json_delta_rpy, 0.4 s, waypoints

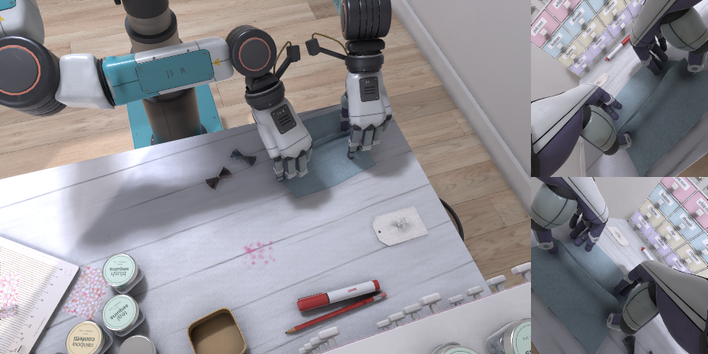R 473 182 765, 0 0 -100, 94 34 0, 38, tips 14 18 122, 21 70 123, 4 71 123, -13 69 119, -27 74 108. L 456 313 765, 0 0 -100, -99 10 0, 40, tips 15 -23 122, 21 -86 123, 4 -70 123, -13 -68 120, -28 -70 108. Camera 823 -4 1405, -45 18 -88, 30 95 5

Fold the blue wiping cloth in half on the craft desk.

{"right": {"position": {"x": 0.8, "y": -0.8, "z": -3.5}, "rotation": {"roll": -0.1, "pitch": -0.1, "yaw": -0.1}, "grip": 0.25, "thumb": {"thumb_x": 0.3, "thumb_y": 6.7, "thumb_z": 0.0}, "index": {"index_x": 0.0, "index_y": -10.4, "index_z": -0.9}, "middle": {"middle_x": 0.0, "middle_y": -7.8, "middle_z": 0.0}, "ring": {"ring_x": 0.0, "ring_y": -6.4, "ring_z": 0.1}, "little": {"little_x": 0.1, "little_y": -7.1, "little_z": -0.1}}, "left": {"position": {"x": -0.2, "y": 0.1, "z": -4.4}, "rotation": {"roll": 0.0, "pitch": 0.3, "yaw": 0.0}, "grip": 0.35, "thumb": {"thumb_x": -0.2, "thumb_y": -5.8, "thumb_z": 0.1}, "index": {"index_x": 0.0, "index_y": -2.0, "index_z": 0.1}, "middle": {"middle_x": 0.0, "middle_y": 9.4, "middle_z": 0.0}, "ring": {"ring_x": 0.0, "ring_y": 9.6, "ring_z": 0.0}, "little": {"little_x": -0.1, "little_y": 7.4, "little_z": 0.1}}}
